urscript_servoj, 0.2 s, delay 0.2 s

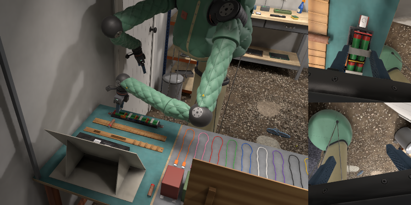R joints 83 -17 146 139 -50 -50 -121, 227 -395 86, -29 0 -96, -18 -98 5, 110. L joints 40 28 -74 107 42 -85 22, 598 -30 54, 9 -11 -99, -78 -63 0, 45. Torso joints 917. Base. Camera 1153 1152 1004, -47 -68 -57, -84 53 6
servoj([1.4523, -0.2991, 2.5549, 2.4178, -0.8718, -0.8733, -2.1058]) # right
rq_move(0) # right
servoj([0.6953, 0.4807, -1.2964, 1.8754, 0.7359, -1.4845, 0.3759]) # left
rq_move(150) # left
set_torso([0.917])
set_base([0.000, 0.000, 0.0000])

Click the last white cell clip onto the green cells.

servoj([1.4519, -0.2992, 2.5548, 2.4183, -0.8709, -0.8742, -2.1066]) # right
servoj([0.6814, 0.4794, -1.3015, 1.8623, 0.7140, -1.4638, 0.3799]) # left
rq_move(173) # left
set_base([0.000, 0.000, 0.0004])
